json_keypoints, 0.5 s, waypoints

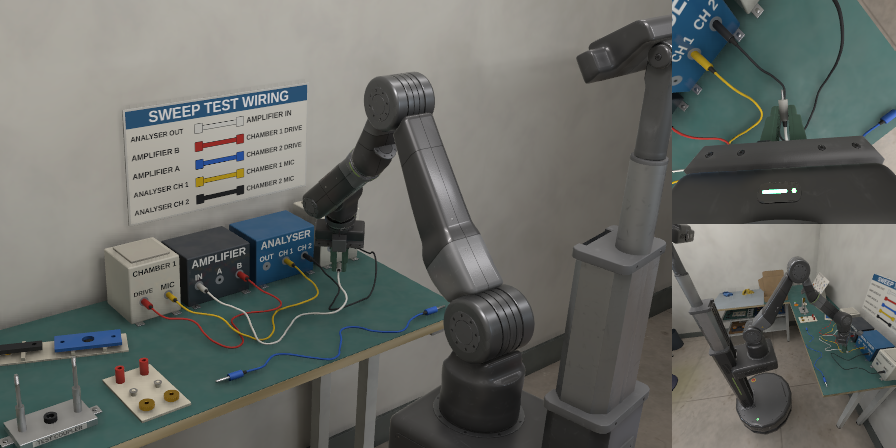R 605 -211 92, 17 -21 -96, -76 -65 1, 12. Base. Camera -657 1202 989, 62 -68 -39, -73 -68 4
{"arm": {"points": [584.3, -186.5, 207.9, 616.5, -201.0, 92.2, 592.5, -221.5, 92.3]}, "base": [0.0, 0.0, 0.000]}

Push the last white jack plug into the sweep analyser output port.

{"arm": {"points": [677.0, -131.7, 196.6, 711.0, -132.4, 81.1, 705.0, -151.5, 81.2]}, "base": [-0.1, 0.0, 0.000]}
